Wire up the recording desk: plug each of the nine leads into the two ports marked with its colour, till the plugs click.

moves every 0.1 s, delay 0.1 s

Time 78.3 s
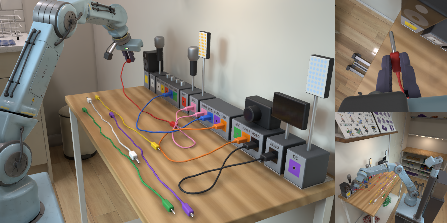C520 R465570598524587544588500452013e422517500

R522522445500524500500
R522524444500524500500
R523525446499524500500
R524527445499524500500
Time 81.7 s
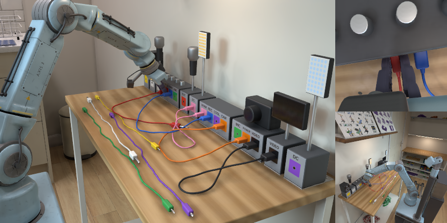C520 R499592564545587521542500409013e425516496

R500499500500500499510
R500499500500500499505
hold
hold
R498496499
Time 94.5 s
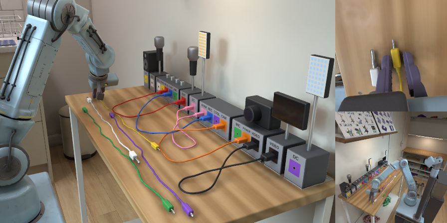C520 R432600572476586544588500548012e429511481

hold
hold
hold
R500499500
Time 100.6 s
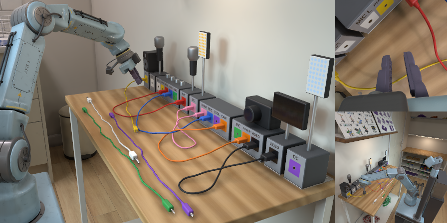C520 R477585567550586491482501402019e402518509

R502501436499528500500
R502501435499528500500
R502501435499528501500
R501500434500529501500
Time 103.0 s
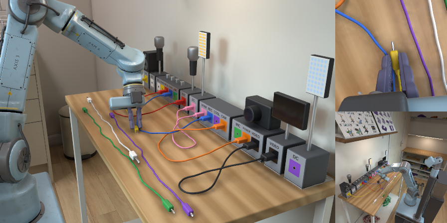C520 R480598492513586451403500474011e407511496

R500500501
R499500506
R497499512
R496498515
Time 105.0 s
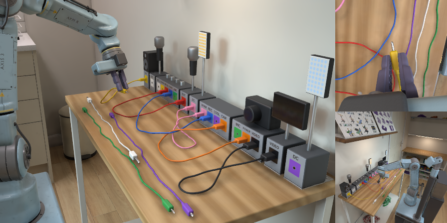C520 R467571516537586466433500426010e397503475

R505496547501473500500e494505520
R510503548501472500500e498506523
R515510545501472499500
R518515544501472499500
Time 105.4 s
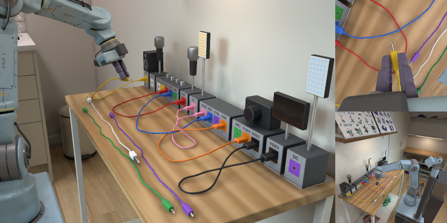C520 R470570536548586484469499405010e396506484

R520518542501472500500
R521520539501472500500
R521522537501472500500
R522525536500473500500
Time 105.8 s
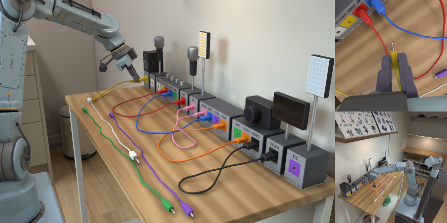C520 R478578555550586505511500401010e402510494

R520525531500476500500
R518523525501481500500
R515516516501489500500
R512510508501496500500
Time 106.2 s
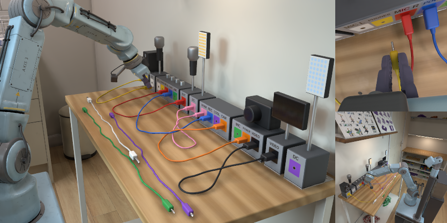C520 R486589567546587520542499409010e411514501

R507505503
R503502500
hold
hold
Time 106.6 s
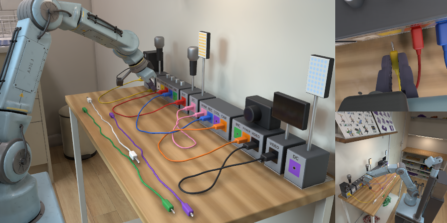C520 R489591569545586522543500410010e413515502

R503500501
R506500503
R508500504
R508500504
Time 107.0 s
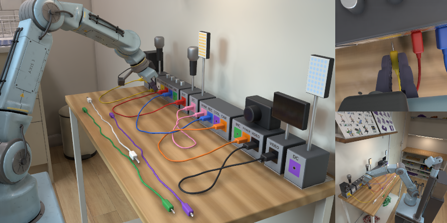C520 R491590570545586522543500410010e415516503

R508500504
R509500504
R511501504
R512502505
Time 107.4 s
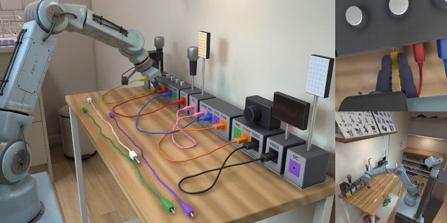C520 R493591571544587521543500410010e417518504

R514503506
R515503506
R514503506
R513503505
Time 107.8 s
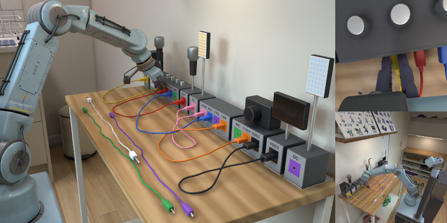C520 R495591572543588520542500409011e419519506

R506501502
R501500500
R500500499
R500499499
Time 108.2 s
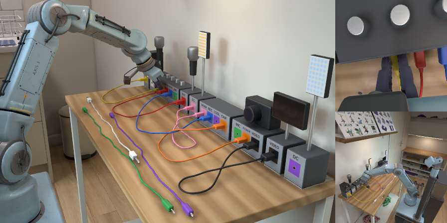C520 R495591572545587522543500410010e418519505

hold
hold
R500499499500500499510
R500499499500500499505
hold
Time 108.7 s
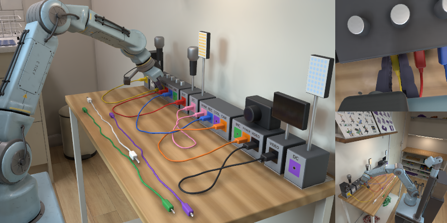C520 R495591572545586522543500410016e417518505

hold
R498496499
R495489498
R496487489500502500500
R500490475500507500503
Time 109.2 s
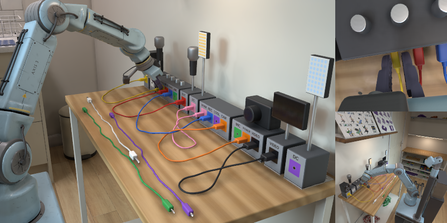C520 R494588571546586522543500410016e416516502

R504495460500511500503
R505497447500514500500
R507498440500516500500
R507500437500516500500
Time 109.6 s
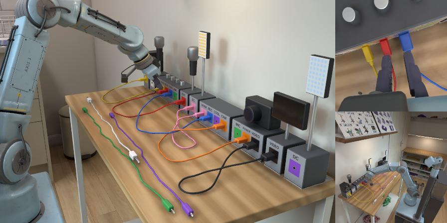C520 R496585552549586514526500404019e412511493

R507501438499516500500
R507500438499516500500
R506500439500516500500
R507501438500516500500
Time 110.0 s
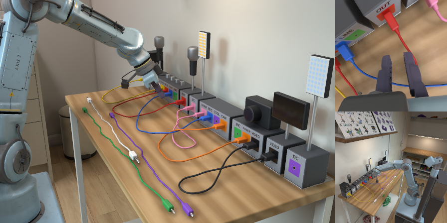C520 R499585525551586502503500400019e409506483

R507501438499517500500
R507500438499517500500
R506500439500516500500
R506500439500516500500
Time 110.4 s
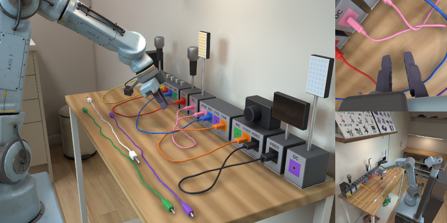C520 R502585498550586489478500402019e409504475

R506500438499516500500
R506500438499516500500e503499493
R506500438500516500500
R506500440500516500500
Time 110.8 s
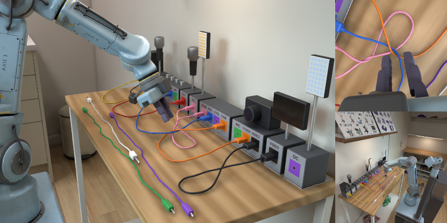C520 R505585471546586477456500410019e410503470

R506500439499516500500
R506500439499516500500
R506500440500516499500
R506500438500516499500
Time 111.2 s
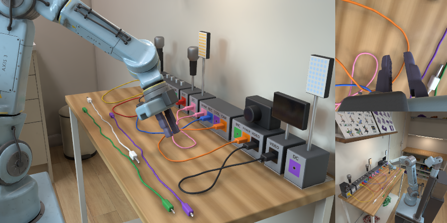C520 R508585444539586467436500424019e416504469

R505499440499516500500
R505499440499516500500
R506501439500516500500
R506504440500516500500
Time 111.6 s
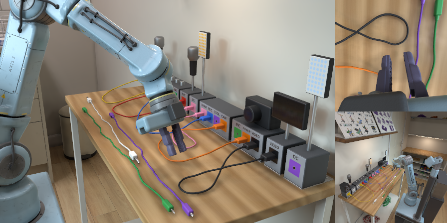C520 R511585417531585458419500441019e429507468

R505509446500515500500
R504515455499513500500
R502513470499509500500
R501506488
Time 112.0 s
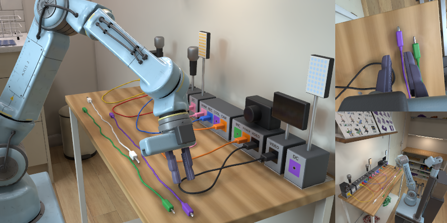C520 R513590395521585452409499459019e443513464

hold
R500500501
hold
R500507497501500500500
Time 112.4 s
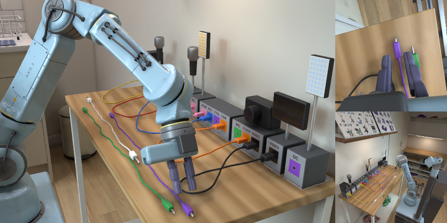C520 R513590394520585452408500461019e443514464

R502518493502499500500
R502521493
R501516497
R500509500500500500481
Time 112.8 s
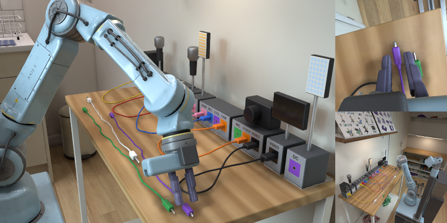C520 R514597391521586453408500460019e447516462

R500504500
hold
hold
hold
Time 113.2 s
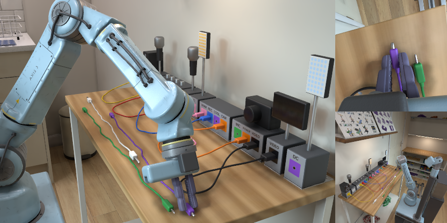C520 R514599391520586453408500460011e448516462

hold
R500496501
R500488502
R503479503500496500500
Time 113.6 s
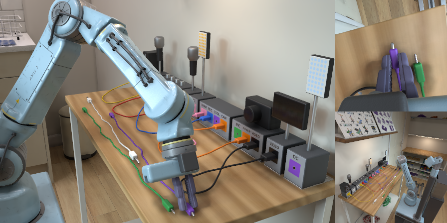C520 R514598392520586453408500460011e447515462

R510474505500489500500
R517476506500482500500
R523483508500477499500
R526491509500475499500
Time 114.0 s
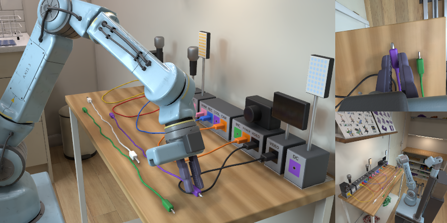C520 R519588394529586458418500443011e441511457

R527496510500475500500
R527498511500475500500
R526499511500475499500
R526500511500474499500
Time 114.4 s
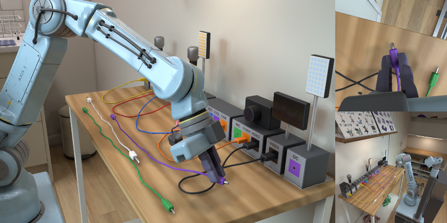C520 R531586399542586472445500417011e442512448

R526500511500475500500
R526499511500475500500
R525499511500474499500
R525500510500474499500
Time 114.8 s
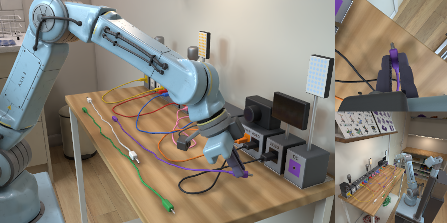C520 R542586404549586490480500402011e446515439

R525500510500475500500
R525501511500475500500
R524503511500475499500
R523506510500476499500
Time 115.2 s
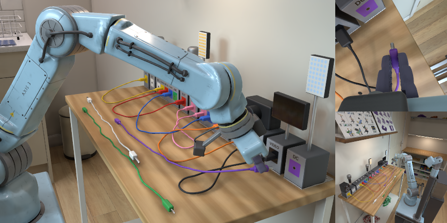C520 R553586408550586509518500402011e453522430

R520508508500479500500
R517508507500486500500
R514507506500494500500
R509505505
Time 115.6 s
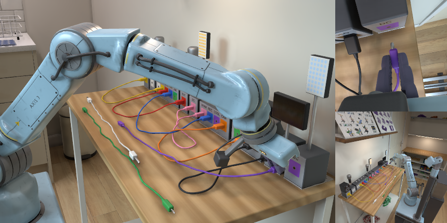C520 R561590412546586522543500410011e461529425

R504503502
hold
hold
hold
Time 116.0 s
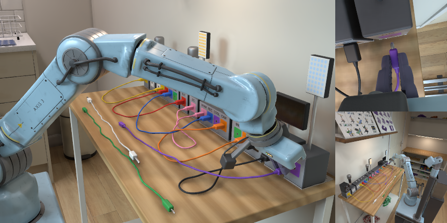C520 R563591413546586522543500410011e462530425

R502501501
R504502502
R506502503
R508501503
R510501504
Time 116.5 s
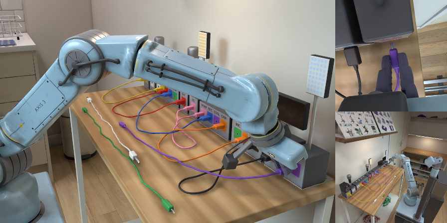C520 R565592414546586522543500410011e464532425

R512500505
R514502506
R516503507
R514503506
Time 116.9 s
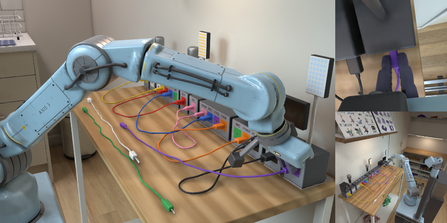C520 R567592415544587522543501409010e467535426

R513503505
R508501502
R502500500
R501499500
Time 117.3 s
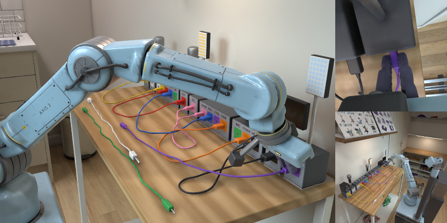C520 R567592415544587522543501410010e466534426

hold
hold
R501499500500500499510
R501499500500500499505
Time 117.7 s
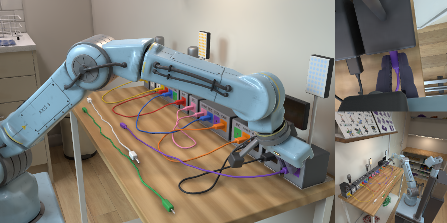C520 R567592415545587522543500410011e466534426

hold
hold
R499496499
R495489498
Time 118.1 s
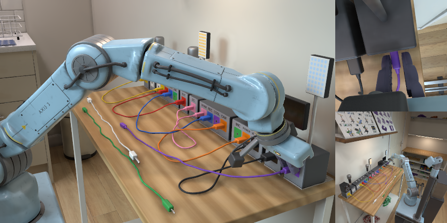C520 R567591415546586522543500410016e466533426

R487485504500496499500
R478488516500489500500
R469492528499483500500
R459495536499479500500
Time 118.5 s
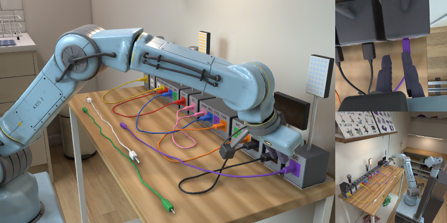C520 R558586421542586528555500417016e458526427

R452496542500476500500
R451499543500476501500
R452501543500476501500
R452501543500476501500
